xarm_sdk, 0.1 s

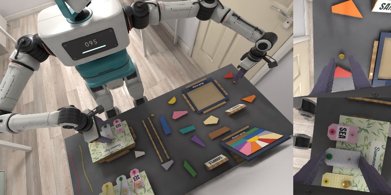R 407 -103 896, -1 16 -99, 100 6 0, 85. L 376 690 854, 0 0 -100, 27 -96 0, 34. Base. Camera 680 73 1598, -47 10 -88, 36 93 -9
right.set_servo_cartesian([406.8, -102.7, 896.4, -179.7, -9.1, 93.3])
right.set_gripper_position(565)
left.set_servo_cartesian([375.9, 689.7, 854.2, 179.9, 0.1, 15.6])
left.set_gripper_position(226)
base.move(0.0, 0.0, 0.0)

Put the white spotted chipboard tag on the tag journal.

right.set_servo_cartesian([406.8, -102.6, 893.6, -179.8, -9.1, 93.3])
right.set_gripper_position(548)
